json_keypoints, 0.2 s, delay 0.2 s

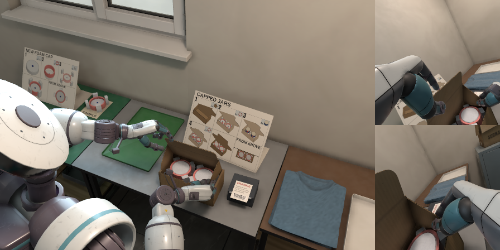R 655 -87 147, 85 18 -49, 26 -96 10, 0, tips 22 47 154, 25 66 156, 8 55 81. L 591 102 325, 44 -42 -79, -71 37 -60, 19, tips 22 -30 153, 23 -85 155, 9 -54 92. Base. Camera -129 -640 1376, 56 48 -68, 63 -77 -2
{"right": {"points": [552.4, -108.7, 206.6, 652.0, -77.8, 146.5, 657.2, -97.0, 148.4], "thumb": [22.0, 46.9, 153.7], "index": [24.7, 66.5, 155.6], "middle": [8.5, 54.8, 81.0]}, "left": {"points": [537.5, 153.4, 419.4, 576.9, 109.7, 313.0, 604.6, 95.3, 336.2], "thumb": [21.7, -30.4, 152.8], "index": [22.7, -85.4, 154.8], "middle": [8.9, -54.1, 92.4]}, "base": [0.0, 0.0, 0.000]}

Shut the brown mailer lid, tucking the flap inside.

{"right": {"points": [553.0, -108.4, 205.4, 652.4, -77.3, 145.1, 657.6, -96.5, 147.0], "thumb": [22.3, 54.0, 151.7], "index": [26.2, 58.3, 153.2], "middle": [8.5, 54.9, 81.1]}, "left": {"points": [553.3, 157.5, 433.0, 586.9, 106.6, 327.8, 622.0, 107.8, 345.8], "thumb": [21.6, -30.5, 152.9], "index": [22.4, -84.8, 154.3], "middle": [8.9, -54.0, 92.5]}, "base": [0.1, 0.1, 0.000]}
